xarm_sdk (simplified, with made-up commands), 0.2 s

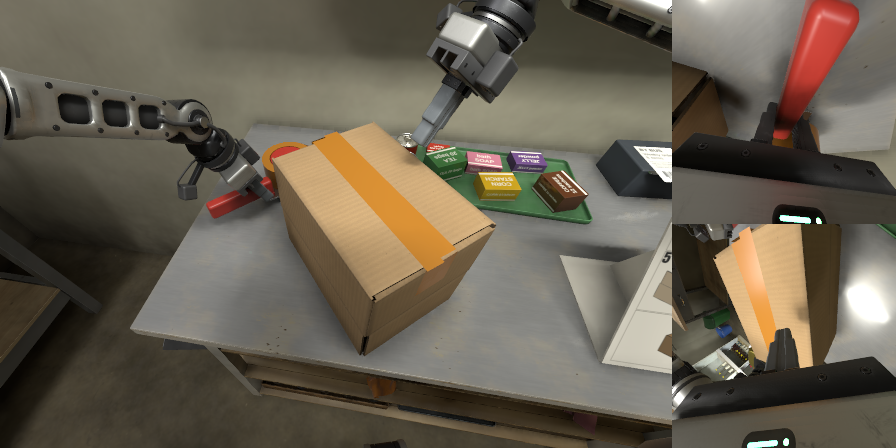R 447 -161 1063, -25 51 -82, 36 -74 -57, 0. L 582 91 860, 21 -37 -90, 87 49 0, 22. Base. Head -6 50. Camera 117 -8 1293, 64 -7 -77, -11 -99 0
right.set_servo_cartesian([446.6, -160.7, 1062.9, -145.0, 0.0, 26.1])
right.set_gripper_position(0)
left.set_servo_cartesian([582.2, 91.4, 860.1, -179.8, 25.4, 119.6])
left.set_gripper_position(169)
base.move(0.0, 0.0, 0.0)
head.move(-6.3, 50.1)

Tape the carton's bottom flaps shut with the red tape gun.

right.set_servo_cartesian([446.2, -160.9, 1063.1, -145.0, 0.0, 26.2])
left.set_servo_cartesian([580.9, 89.6, 848.0, -179.9, 26.3, 119.9])
left.set_gripper_position(0)
base.move(0.1, 0.0, 0.0)
head.move(-6.1, 49.9)
